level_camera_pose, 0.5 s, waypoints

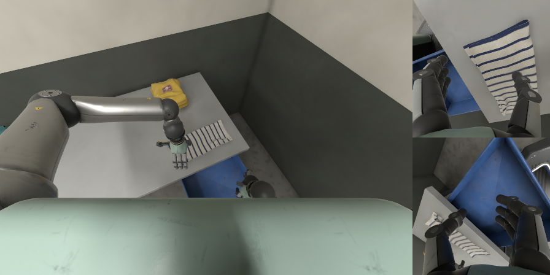R 179 717 158, 0 94 34, -26 33 -91, 55, tips 0 -37 145, 23 35 146, 0 35 147, -23 35 147. L -121 700 302, 0 100 -1, 0 1 100, 122, tips 0 70 145, 23 -69 147, 0 -69 147, -23 -69 147. Base. Head 0 60. Camera 1584, 0 87 49, 100 0 0
R545679289500594534474533409055t500500500i500500500m500500500r500500500 L470675325500600499500501600122t500500500i500500500m500500500r500500500 B500500500 E500500

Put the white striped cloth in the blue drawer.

L470675324500600499500501600122t500501499 B518506480 E500499
